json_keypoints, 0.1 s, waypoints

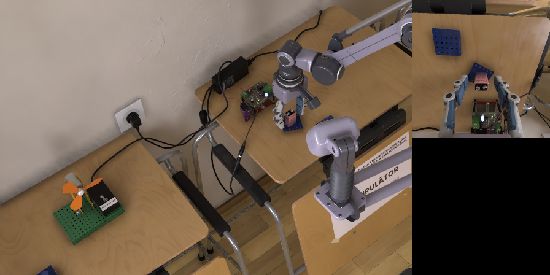R 476 186 43, 1 0 -100, -1 100 0, 56. Camera -382 890 1453, 53 -28 -80, -58 -81 -11
{"arm": {"points": [474.5, 186.0, 163.3, 475.8, 148.2, 43.1, 475.2, 224.6, 43.4]}}

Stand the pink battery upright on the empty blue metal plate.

{"arm": {"points": [474.9, 186.2, 178.3, 474.8, 148.1, 58.3, 474.9, 224.4, 58.3]}}
